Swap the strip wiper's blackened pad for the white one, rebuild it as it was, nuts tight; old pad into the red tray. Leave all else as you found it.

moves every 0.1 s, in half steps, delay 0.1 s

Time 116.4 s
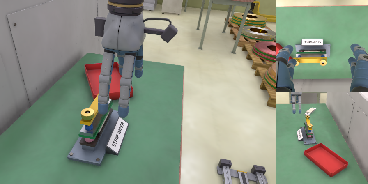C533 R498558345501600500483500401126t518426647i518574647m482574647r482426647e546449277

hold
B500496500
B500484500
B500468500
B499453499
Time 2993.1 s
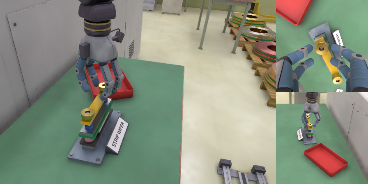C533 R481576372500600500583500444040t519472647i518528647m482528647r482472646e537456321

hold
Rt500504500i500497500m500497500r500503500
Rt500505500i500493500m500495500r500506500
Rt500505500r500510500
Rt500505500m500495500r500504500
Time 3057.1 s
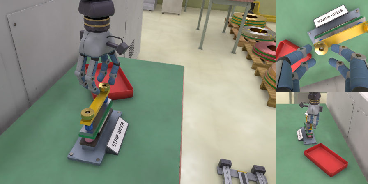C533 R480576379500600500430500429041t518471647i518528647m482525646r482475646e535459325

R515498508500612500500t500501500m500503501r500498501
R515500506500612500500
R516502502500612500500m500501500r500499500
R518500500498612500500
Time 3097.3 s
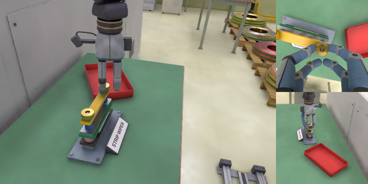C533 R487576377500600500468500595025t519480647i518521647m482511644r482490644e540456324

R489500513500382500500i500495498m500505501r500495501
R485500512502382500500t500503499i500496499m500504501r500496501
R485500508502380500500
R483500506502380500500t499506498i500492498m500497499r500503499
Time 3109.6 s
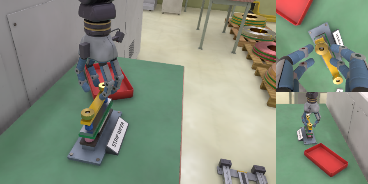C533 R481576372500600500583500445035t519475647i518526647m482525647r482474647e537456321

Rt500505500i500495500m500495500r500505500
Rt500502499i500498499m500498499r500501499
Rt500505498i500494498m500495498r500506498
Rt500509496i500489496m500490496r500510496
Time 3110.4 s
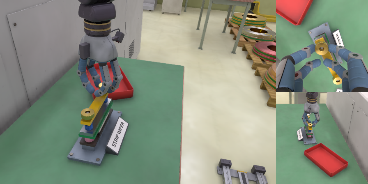C533 R481576372500600500583500445025t519480647i518520646m482509643r482491642e537456322

R504498498500470500500
R508498497500450500500t499510497i500486496m500500499r500500499
R512500497500426500500i500487496m500501500r500499500
R516500496502402500500t499509497i500488496
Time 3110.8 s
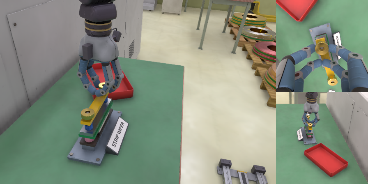C533 R482576372500600500595500468024t519480647i518520646m482507642r482493642e538456321

R516500500502388500500m500501501r500499501
R517498504502382500500t500508497i500490496m500503501r500497501
R515498508500382500500i500490497
R515498510500380500500t499509497i500488496m500501500r500499500
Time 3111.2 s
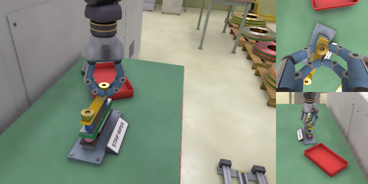C533 R485576372500600501590500544025t519480647i518521646m482509643r482491642e539455321

R512500513500380500500r500501500
R510500515502382502500t499505498i500492497m500503501r500497501
R506500515502382500500t499506498i500490497m500502501r500498501
R502500518502380500500t500504499i500494498m500505502r500495502
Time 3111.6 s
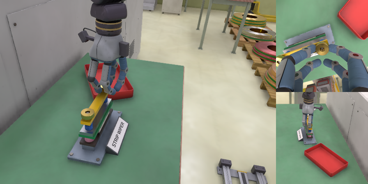C533 R488576374500600500529500596025t519480646i518521646m482511643r482490643e540455322

R498500518500380500500i500492498m500502501r500497501
R498500516500382500500t500506498i500491497m500500499r500500501
R492500515500382500500t500504498i500493498m500501500r500499500
R489500513502380500500t499505498
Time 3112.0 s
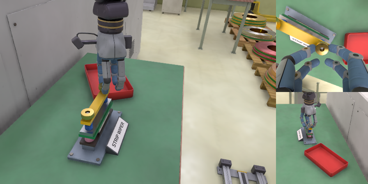C533 R487576378500600500449500586025t519480647i518521646m482513644r482487644e539456324

R485500512502380500500t499504499
R483500508502382500500
R483500506500382500500
R482500500500382500500i500495498
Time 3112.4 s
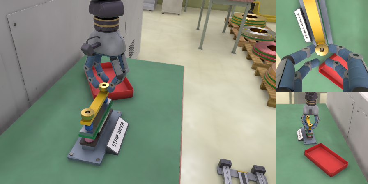C533 R484576380500600500402500521025t519479647i518521646m482514644r482486644e537458326

R482500498500382502500t500506498i500494498r500501500
R483500494502382502500t500508498i500492498m500498500r500502500
R485500492502382500500t500506498i500494499m500499500r500501500
R486500487502380500500t499508497i500493498m500498499r500502499
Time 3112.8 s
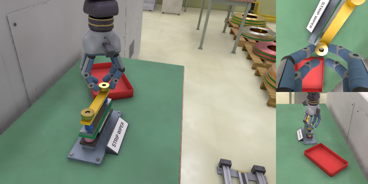C533 R481576379500600500419500442025t519479647i518520646m482514644r482487644e536458325

R488500483500380500500t499506498i500494498m500501500r500499500
R492498483500382502500m500501500
R496500482500382500500t500507498i500492498m500499500r500501500
R500500482502382500500t500509497i500491497m500497499r500503499
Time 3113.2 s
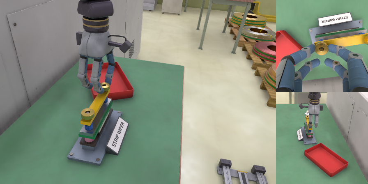C533 R479576376500600500488500401025t519479647i518520646m482514644r482487644e535458324

R500500482502394500500t500510497i500489497m500495499r500505499
R504498485500416500500t499508497i500491497m500498499r500502499
R503500492500446500500t499507497i500492498m500501500r500499500
R502500496500474500500t499508497i500491497m500501500r500499500
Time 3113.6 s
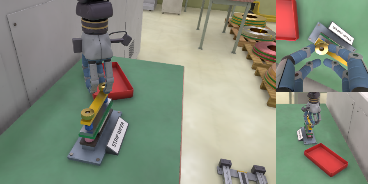C533 R479576373500600500553500415025t519479647i518520646m482510643r482490643e536457322

Rt500507498i500492498m500502501r500498501
hold
Rt500509497i500490497m500499500r500501500
R500500500500504500500t500505498i500495498
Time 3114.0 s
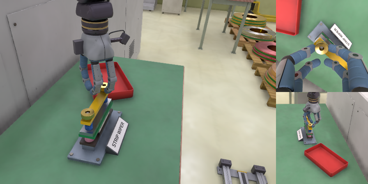C533 R479576373500600500558500418025t519479646i518520646m482512644r482489644e536457322

R500500500500508500500t499500500i500500499m500499500r500501500
R500500502500520500500t500499500i500501500m500501500r500499500
R498500504498534500500i500501500m500502500r500498500
R497500508498558500500t500499500i500501501
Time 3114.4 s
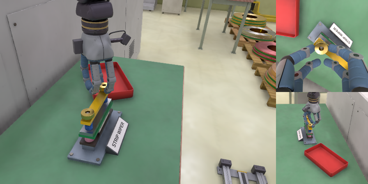C533 R479576373500600500550500413027t519478647i518521646m482511643r482489644e536457322

R498500514500588500500i500502500m500502500r500498500
R498500516500606500500t500496499i500505500m500506500r500494500
R500500518500614500500t500494499i500506500m500512502r500488502
R504500516498614500500t500495500m500512503r500487503
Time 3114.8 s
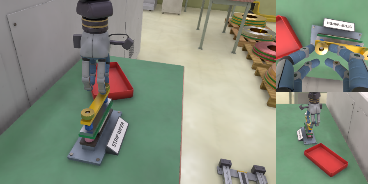C533 R479576377500600500480500402035t519474646i518525646m482517644r482483644e535458324

R508500515498614500500t500498500m500510502r500490502
R512502515498614500500m500506501r500494501
R514502513500614500500
R515500508500614498500m500502501r500498501
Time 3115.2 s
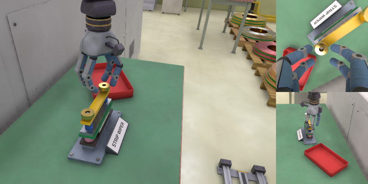C533 R481576379500600500422500438040t519472646i518528646m482527646r482474646e536458325

R517498504498614498500
R516500502498616500500
R518500498500616500500
R516500496500614500500
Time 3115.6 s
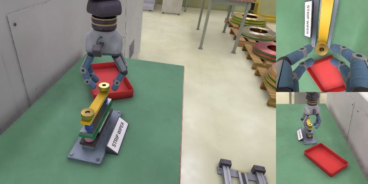C533 R484576380500600500403500523040t519472646i518528646m482528647r482472647e538457325

R515500492500614500500
R513500488498614500500
R511500487498614500500
R509500489498590500500
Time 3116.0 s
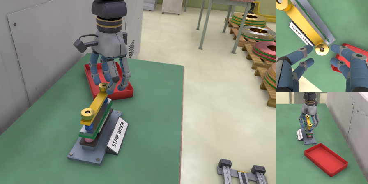C533 R487576378500600500449500586040t519472646i518528646m482528647r482472647e540456324

R503502494500548500500
R500500498
hold
hold
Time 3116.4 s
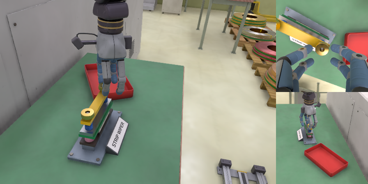C533 R487576377500600500468500595040t519472646i518528646m482528647r482472647e540455323

Rt500502501i500498501m500496500r500504500
Rt500506501i500494501m500494500r500506500
Rt500509501i500491501
Rt500506500i500495500m500494500r500506500
Rm500497500r500502500
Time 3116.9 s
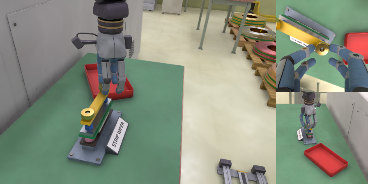C533 R487576377499600500468500595027t519479647i518522647m482522647r482478647e540455323

Rt500503498i500494497m500494498r500506498
Rt500507497i500488496m500490496r500510496
Rt500510496i500484494m500487495r500514495
R500500500500496500500
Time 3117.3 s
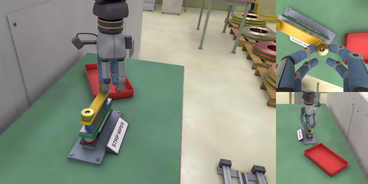C533 R487576377500600500468500595025t519480646i518521646m482513644r482487644e540456323

R500500502500486500500t500511497i500483495m500492498r500508498
R498498504500470500500
R497498506500450500500t499511496i500483494
R495500509500426500500t499511496m500498499
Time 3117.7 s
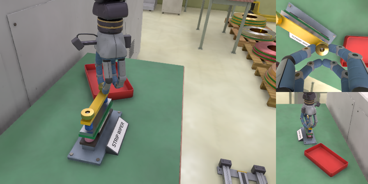C533 R487576378500600500455500589024t519480647i518520647m482507642r482493642e540456324

R491500511502402500500t499509497i500487496m500502501r500498501
R487500510502388500500t499507498i500489497m500504501r500496501
R483500508502382500500t499506498i500490497m500505502r500495502
R483498508500380500500t499505499i500492498m500505502r500495502
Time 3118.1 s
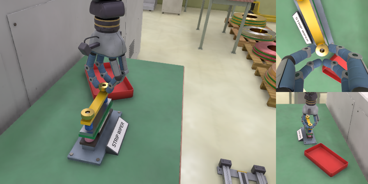C533 R485576380500600500405500531024t519480647i518521647m482510643r482490643e538457325

R482500502500380500500t500505498i500493498m500505501r500495501
R482500498502380502500t500506498i500492498m500502500r500498500
R483500494502382502500m500499500r500500499
R485500490502382500500t499508498r500502500
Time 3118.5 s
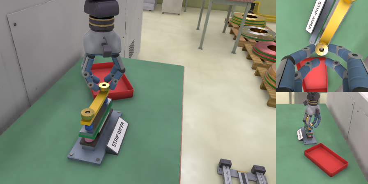C533 R481576379500600500413500451024t519479647i518520647m482513644r482487644e536458325

R485500490502382500500t499511496i500488496m500495498r500505498
R488500485500380500500t499509497i500489496m500497499r500504499
R490498485500380502500t499507498i500492497m500500499r500501500
R494500483500382500500t499508497i500491497
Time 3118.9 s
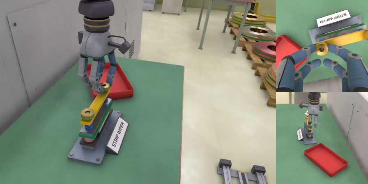C533 R479576377500600500478500403025t519479647i518520647m482510643r482491643e535458324

R502500480502382500500t499506498i501493498m500503501r500496501
R502500482502394500500t499508497i501492497r500498500
R505498487500414500500t500507498i501493498r500498501
R503500492500444500500t500510497i501489497m500498500r500502500
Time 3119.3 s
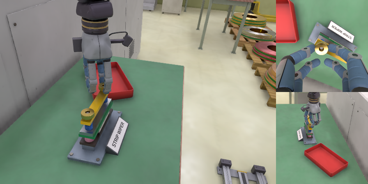C533 R479576374500600500548500412025t519479647i518520647m482512644r482488644e536457323

Rt500509497i501490497
R502500498500494500500t499507498i501493498m500501500r500499500
Ri501492498m500501500r500499500
Rm500501500r500500499
R500500500500504500500t500504499i500496499m500499500r500501500
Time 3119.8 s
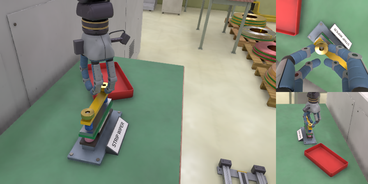C533 R480576373500600500558500418025t519479647i518520647m482512644r482488644e536457322

R498500500500508500500t501500500i500500499
R498500502500520500500i500501500r500500501
R496500504500534500500t500499500i500501500m500501500r500499500
R497500508498560500500i500501500m500502500r500498500
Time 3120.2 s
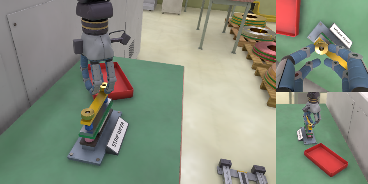C533 R479576374500600500550500413027t519478647i518521646m482511644r482489644e536457322

R497500512498588500500t500499500i500501500r500498500
R500500516500608500500t500496500i500505500m500506501r500494501
R500500518500614500500t500492499i500507500m500512502r500487502
R504500518500616500500i500505500m500513502r500487502
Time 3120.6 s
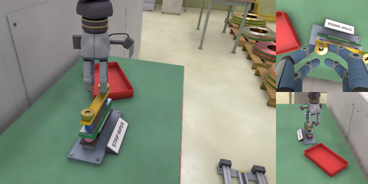C533 R479576376500600500489500401033t519475647i518524647m482515644r482485645e535458324

R508502515498616500500t499498500i500503500r500490502
R512500513498616500500t499501500m500506501r500494501
R514500513498616500500
R515500508500616500500t500501500
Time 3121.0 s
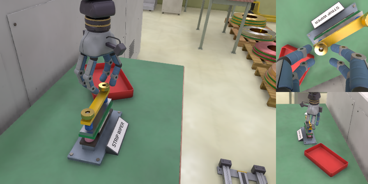C533 R480576379500600500427500432041t518471647i518528647m482526646r482474647e536458325

R517502506500616498500
R518500502498616498500m500501500
R518500498498616500500
R517500494500616500500
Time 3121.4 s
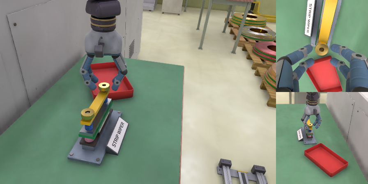C533 R484576380500600500401500516040t518472647i518528647m482528646r482472647e538457325

R515500492500616500500
R513500488500616500500
R509500487498616500500
R506500483498616500500
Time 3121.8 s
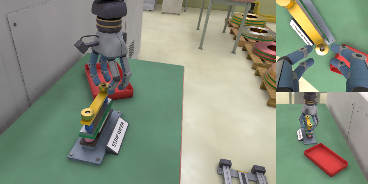C533 R487576378500600500444500583040t518472647i518528647m482528646r482472647e540456324

R504500483498616500500
R500500482500616500500
R498502482500616498500
R494500483498616498500
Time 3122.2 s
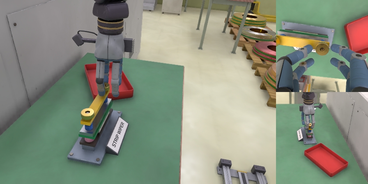C533 R488576375500600500522500598040t518472647i518528647m482528646r482472647e540455322

R490500485498616500500
R486500487500616500500
R485500492500616500500
R483500494498616500500
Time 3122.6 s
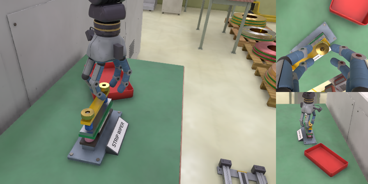C533 R485576372500600500586500552040t518472647i518528647m482528646r482472647e539455321

R484500498498616500500
R482500500500616500500
R484500504500616500500
R486500504500592500500
